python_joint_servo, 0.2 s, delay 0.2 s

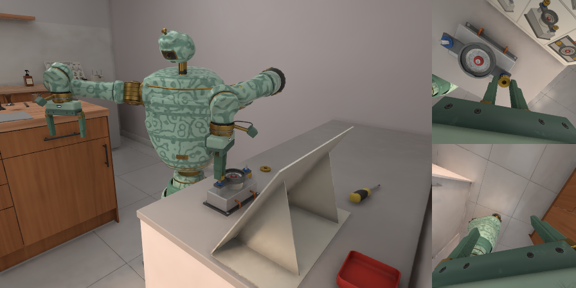R joints 122 76 -92 116 147 -128 87, 431 -373 153, 0 0 -100, 0 -100 0, 110. L joints 127 29 -119 73 144 -96 141, 615 219 118, 0 -1 -100, 97 -25 0, 25. Torso joints 224. Base. Camera 1318 274 447, -94 -9 -32, -10 99 2
right.servo_j([2.129, 1.321, -1.608, 2.029, 2.570, -2.238, 1.526])
right.gripper.move(0.110)
left.servo_j([2.212, 0.510, -2.083, 1.277, 2.519, -1.670, 2.458])
left.gripper.move(0.025)
torso.move(0.224)
base.move(0.000, 0.000, 0.000)

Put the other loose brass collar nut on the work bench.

left.servo_j([2.309, 0.550, -2.059, 1.438, 2.556, -1.720, 2.478])
left.gripper.move(0.000)
base.move(0.000, 0.000, 0.001)
